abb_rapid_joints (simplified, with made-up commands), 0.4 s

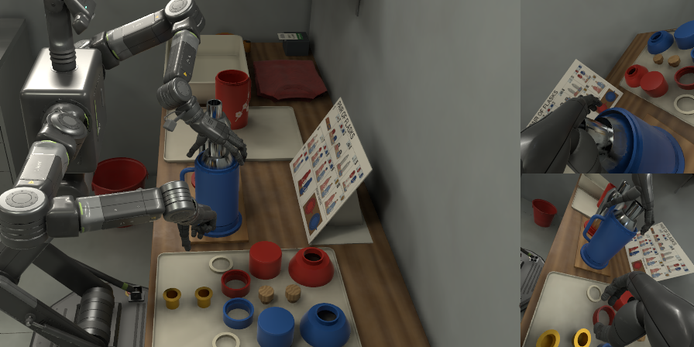R joints 63 97 -66 115 121 -61 -55, 325 -376 191, 0 0 -100, 43 90 0, 36, tips 15 21 124, 23 72 125, 6 72 125, -10 40 66, -22 39 60. L joints 117 2 -106 109 70 -74 93, 392 -99 241, 7 10 -99, -95 31 -3, 96, tips 15 28 113, 21 -122 114, 4 -122 115, -12 -122 111, -29 -117 92. Torso joints 318. Base. Camera 341 -1527 1181, 10 82 -57, 99 -10 4
T_ROB_R: MoveAbsJ [63.2,96.9,-66.3,114.8,120.9,-60.8,-55.4], v10, fine, tool0;
T_ROB_R: g_MoveTo 35.8;
T_ROB_R: Set_thumb [15.0,21.3,124.3];
T_ROB_R: Set_index [23.4,72.2,125.5];
T_ROB_R: Set_middle [6.0,71.9,125.0];
T_ROB_R: Set_ring [-9.8,40.2,65.6];
T_ROB_R: Set_little [-21.6,39.3,59.5];
T_ROB_L: MoveAbsJ [117.4,1.7,-105.9,109.2,69.9,-73.7,93.4], v10, fine, tool0;
T_ROB_L: g_MoveTo 96.0;
T_ROB_L: Set_thumb [14.9,28.4,113.5];
T_ROB_L: Set_index [20.8,-121.8,113.8];
T_ROB_L: Set_middle [3.5,-122.0,115.3];
T_ROB_L: Set_ring [-12.3,-122.4,111.4];
T_ROB_L: Set_little [-28.6,-117.5,91.9];
Set_torso [317.7];
Set_base [0.0,0.0,0.0];

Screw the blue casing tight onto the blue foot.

T_ROB_R: MoveAbsJ [63.2,96.9,-66.3,115.0,120.8,-60.7,-55.2], v10, fine, tool0;
T_ROB_R: g_MoveTo 36.1;
T_ROB_R: Set_thumb [15.2,20.7,124.3];
T_ROB_R: Set_index [23.4,72.3,125.5];
T_ROB_R: Set_middle [6.0,71.8,125.0];
T_ROB_R: Set_ring [-9.9,40.2,65.7];
T_ROB_R: Set_little [-21.4,39.2,59.7];
T_ROB_L: MoveAbsJ [106.0,-11.7,-97.3,86.5,78.2,-110.1,124.1], v300, fine, tool0;
T_ROB_L: Set_thumb [14.8,28.6,113.3];
T_ROB_L: Set_index [20.9,-122.3,114.0];
T_ROB_L: Set_middle [3.6,-122.0,115.3];
T_ROB_L: Set_ring [-12.2,-122.4,111.3];
T_ROB_L: Set_little [-28.4,-118.1,91.2];
Set_base [-0.1,0.0,0.0];
